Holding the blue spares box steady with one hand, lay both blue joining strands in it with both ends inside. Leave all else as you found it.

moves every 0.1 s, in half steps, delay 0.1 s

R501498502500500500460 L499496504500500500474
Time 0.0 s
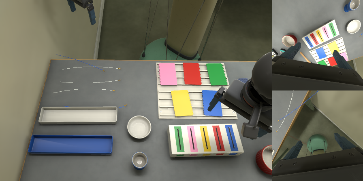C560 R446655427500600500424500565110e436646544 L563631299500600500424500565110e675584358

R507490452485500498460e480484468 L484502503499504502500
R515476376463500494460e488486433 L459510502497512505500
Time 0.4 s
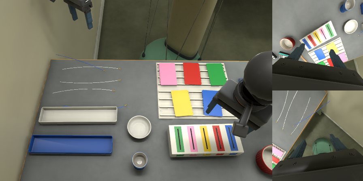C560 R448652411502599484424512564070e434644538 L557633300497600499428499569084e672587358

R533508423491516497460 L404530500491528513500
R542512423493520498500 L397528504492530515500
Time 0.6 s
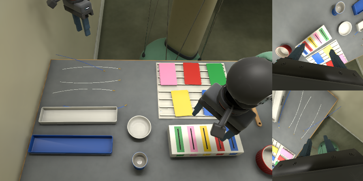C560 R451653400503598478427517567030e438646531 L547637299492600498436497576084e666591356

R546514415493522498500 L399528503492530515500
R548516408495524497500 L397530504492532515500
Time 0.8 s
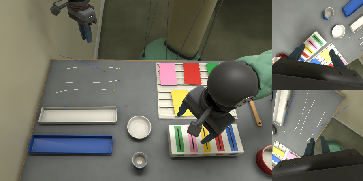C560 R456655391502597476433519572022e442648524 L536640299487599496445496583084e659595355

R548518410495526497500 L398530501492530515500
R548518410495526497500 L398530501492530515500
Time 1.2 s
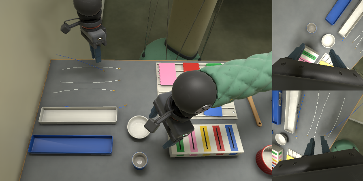C560 R466659371500596474448522583022e454651506 L514648299475597496466495594084e644604354

R552520417499524496500 L398530501493530517500
R554522417499524496500e558486416 L401534503492528515500
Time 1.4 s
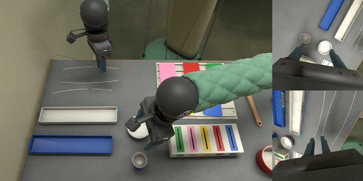C560 R471662361499597474456523587022e461651497 L503651299469595497477496597084e636607354

R553520419499524496500e557482418 L409540504493526512500
R548518423499522498500e556480421 L420548503495524512500
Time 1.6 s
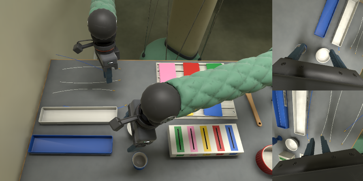C560 R477664352498597474464523590022e467650489 L492656299464593498488497599084e628610355

R545516434499520498500e554478430 L434550501495520510500
R538514445499518498500e545478441 L451546502494514508500
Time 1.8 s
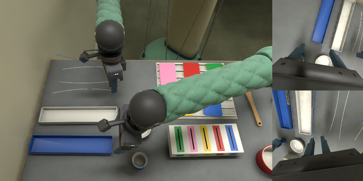C560 R483667342497597475474523594022e476647478 L482663299460592501498498600084e618614356

R526506463498512499500 L470530503495508506500
R512500486 L487514504
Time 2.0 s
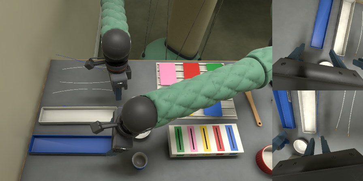C560 R485668338496597475478524595022e478646476 L479666299458591501501500600084e616615357

hold
L499496504500500500500
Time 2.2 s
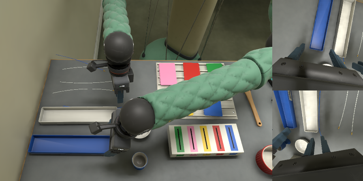C560 R486669337496597474479524595022e480646474 L478667299458591501502500600084e614616357

hold
hold
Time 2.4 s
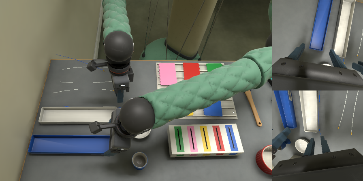C560 R486668337496596474479524595022e480646474 L478667299458591501502500600084e614616357

L501496502
L501494504
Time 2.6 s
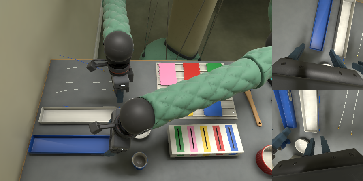C560 R486669337496596474479524595022e480646474 L478668299458591501502500600084e614616357

R499494504
R499494504 L499494504
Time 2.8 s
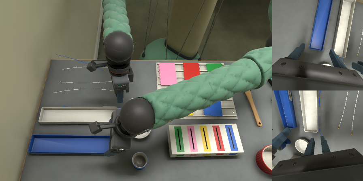C560 R486669337496596474479524595022e480646474 L478667299458591501502500600084e614616357

hold
hold
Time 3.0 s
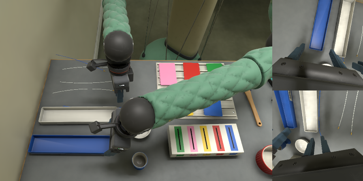C560 R486668337496596474479524595022e479646474 L478667299458591501502500600084e614616357

hold
Re471478486
R501496502e441466484
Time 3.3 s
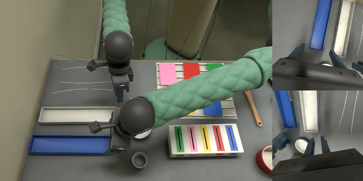C560 R486668337496596474479524595022e477645474 L478667299458591501502500600084e614616357

Re430458483
Re432456483
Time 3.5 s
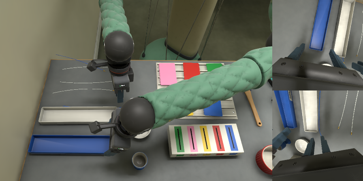C560 R486668337495596474479524595022e473643474 L478667299458591501502500600084e614616357

Re436452482
Re438450481
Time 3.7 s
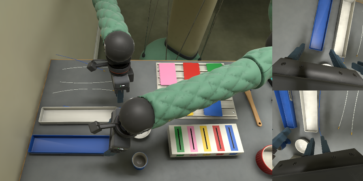C560 R486668337495596474479524595022e465639474 L478667299458591501502500600084e614616357

Re448452480
hold
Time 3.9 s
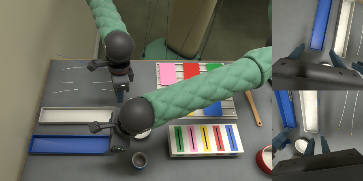C560 R486668337495596474479524595022e455632473 L478667299458591501502500600084e614616357

hold
hold
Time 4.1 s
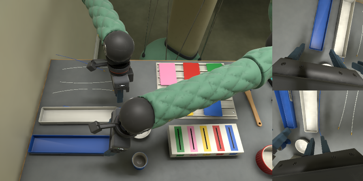C560 R486668337495596474479524595022e454632473 L478667299458591501502500600084e614616357

R501498504501500498492 L501498502500500500492
R501512502510500497500 L494514502
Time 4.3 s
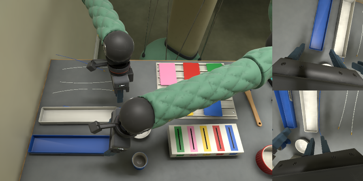C560 R486668337496596474479524595022e454632473 L478667299458591501502500600084e614616357

R500530500518500497500 L488530502
R501540498526500496500 L485544500
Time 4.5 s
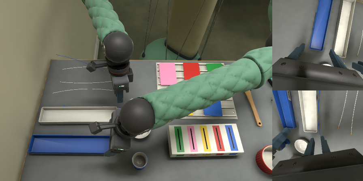C560 R486670337497597477479522595018e455631472 L478668299458591501502500600076e614616357

R502546499528500496500 L489544497
R504542501524500497500e533476450 L492540500
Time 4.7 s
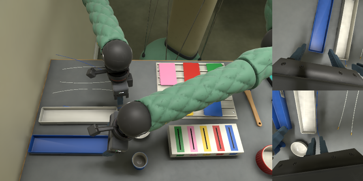C560 R486676336499599489479511597014e460629465 L476675298458591501502500600076e610619359

R503538503518500497500e527478458 L497532503
R499530504510500499500 L501522504
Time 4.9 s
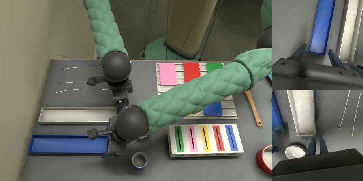C560 R487680336500600496479504598014e461628463 L475679298458591501502499600076e609619360

R499524504 L501514504
R501512504
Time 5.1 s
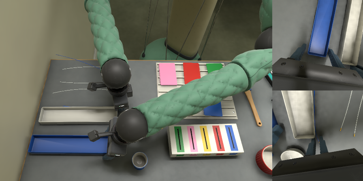C560 R486684336500600500480500598014e462627461 L475682298458591501502500600076e609620360

hold
hold
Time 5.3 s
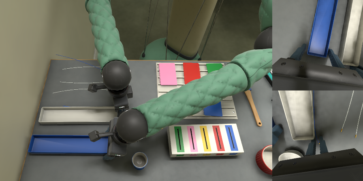C560 R486685336500600500480500598013e463628461 L475683299458591501502500600076e609621361

hold
R502502512500504500500 L501498502500500500497
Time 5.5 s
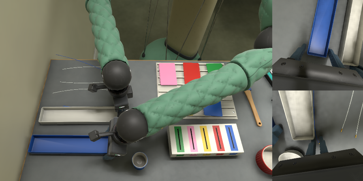C560 R486685336500600500480500598014e463627461 L475683298458591501502500600076e609621361

R502500520500508500500
R497500524499512498500
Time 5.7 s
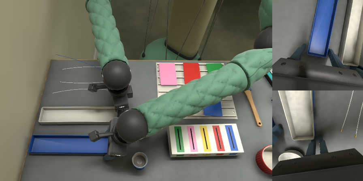C560 R487685337500600500481500598013e463629463 L475683298458591501502500600073e609621361

R490500524499514498500 L499494504498500501497
R472500519500512500500
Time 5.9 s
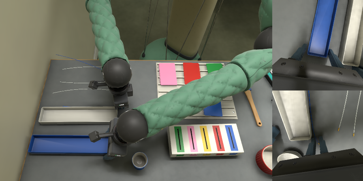C560 R487685339500600500485500599013e462630464 L475683298458591501502500600073e609621361

R457500511500510500500 L501496502500500500497
R443500505
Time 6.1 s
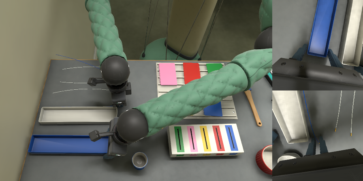C560 R483685341501600500490500600014e460631467 L475683298458591501502500600067e609621361

R435500501 L499498502500500500497
R501498502
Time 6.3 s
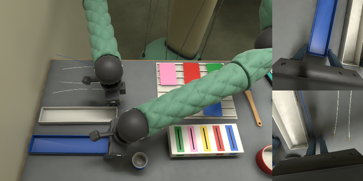C560 R479685341501600500492500600014e459630467 L475683298458591501502500600067e609621361

L502496501500500500497
L502494501
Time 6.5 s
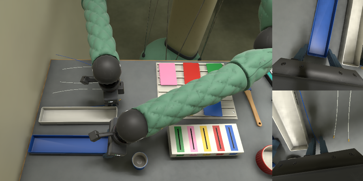C560 R479685341501600500492500600014e459631467 L475683298458591501502500600064e609621361

L501494504500500500497
hold
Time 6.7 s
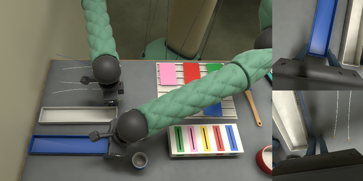C560 R479685341501600500492500600014e459630467 L475683298458591501502500600060e609621361

L501496502500500500497
R501498504 L501496502
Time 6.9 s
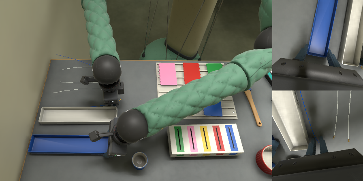C560 R479685341501600500492500600014e459630467 L475683298458591501502500600060e609621361

R500500506
R500500513
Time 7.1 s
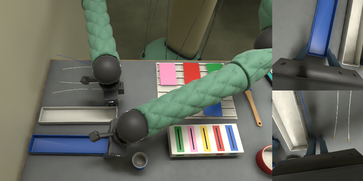C560 R479685341500600500492500600013e459631467 L475683298458591501502500600060e609621361

R500500521
R501500525
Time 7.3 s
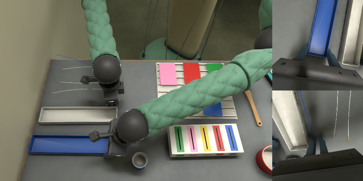C560 R479685342500600500492500600013e459631469 L475683298458591501502500600060e609621361

R499500525
R501500523
